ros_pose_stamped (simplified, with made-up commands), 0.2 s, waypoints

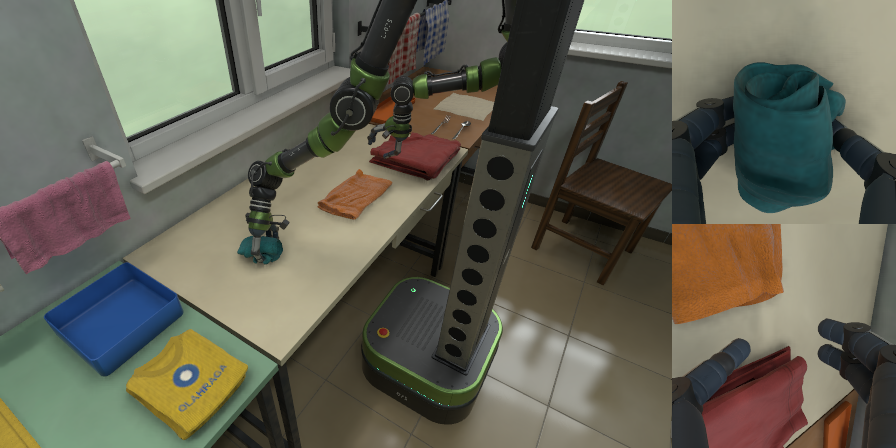R 348 -130 286, 59 0 -81, 81 -1 59, 55, tips 0 -37 145, 12 35 146, -12 35 146. L 425 416 164, 0 -2 -100, -29 96 -2, 55, tips 0 35 145, 12 -36 147, -12 -36 147. Base. Camera -282 1031 979, 46 -64 -62, -82 -57 -3
right_pose: {position: {x: 0.3484, y: -0.1303, z: 0.2862}, orientation: {x: 0.675, y: 0.671, z: 0.218, w: 0.217}}
right_gripper: {position: 0.0548}
right_thumb: {thumb_x: 0.0000, thumb_y: -0.0366, thumb_z: 0.1454}
right_index: {index_x: 0.0115, index_y: 0.0354, index_z: 0.1463}
right_middle: {middle_x: -0.0115, middle_y: 0.0353, middle_z: 0.1465}
left_pose: {position: {x: 0.4250, y: 0.4162, z: 0.1639}, orientation: {x: -0.145, y: 0.989, z: -0.008, w: 0.001}}
left_gripper: {position: 0.0546}
left_thumb: {thumb_x: 0.0000, thumb_y: 0.0355, thumb_z: 0.1453}
left_index: {index_x: 0.0115, index_y: -0.0361, index_z: 0.1466}
left_middle: {middle_x: -0.0115, middle_y: -0.0362, middle_z: 0.1466}
base: {forward: 0.0000, left: 0.0000, turn_left: 0.000}

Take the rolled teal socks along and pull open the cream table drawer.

right_pose: {position: {x: 0.3487, y: -0.1301, z: 0.2860}, orientation: {x: 0.675, y: 0.671, z: 0.218, w: 0.217}}
right_gripper: {position: 0.0553}
right_thumb: {thumb_x: 0.0000, thumb_y: -0.0363, thumb_z: 0.1454}
right_index: {index_x: 0.0115, index_y: 0.0351, index_z: 0.1464}
right_middle: {middle_x: -0.0115, middle_y: 0.0355, middle_z: 0.1465}
left_pose: {position: {x: 0.4246, y: 0.4167, z: 0.1621}, orientation: {x: -0.145, y: 0.989, z: -0.011, w: 0.001}}
left_gripper: {position: 0.0634}
left_thumb: {thumb_x: 0.0000, thumb_y: 0.0430, thumb_z: 0.1460}
left_index: {index_x: 0.0115, index_y: -0.0373, index_z: 0.1465}
left_middle: {middle_x: -0.0115, middle_y: -0.0370, middle_z: 0.1465}
